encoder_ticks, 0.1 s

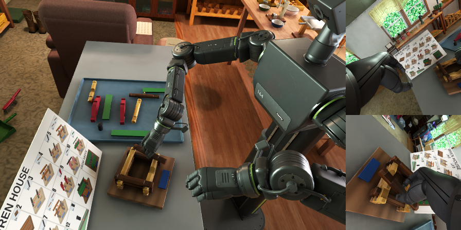R joints 64 36 -87 101 38 -54 29, 532 -65 105, 14 -15 -98, 71 70 -1, 7, tips 12 27 105, 13 55 105, 5 37 55, -8 35 48, -18 35 43. L joints 129 73 -121 122 80 -42 39, 506 220 375, 19 -21 -96, -91 32 -25, 18, tips 13 -18 104, 13 -61 105, 5 -37 62, -8 -34 56, -18 -33 50. Torso joints 846. Base. Camera 689 413 861, -30 -63 -72, -94 32 11
2775,2452,1059,3202,2485,1431,2381,7,12,27,105,13,55,105,5,37,55,-8,35,48,-18,35,43,3520,2875,675,3436,2964,1570,2494,18,13,-18,104,13,-61,105,5,-37,62,-8,-34,56,-18,-33,50,846,0,0,2048

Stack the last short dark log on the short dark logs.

2770,2444,1058,3194,2479,1433,2384,0,13,35,103,14,47,103,5,37,55,-8,35,49,-18,35,43,3520,2875,675,3436,2964,1570,2494,18,13,-19,104,12,-61,105,5,-37,62,-8,-34,56,-18,-33,50,846,0,0,2048
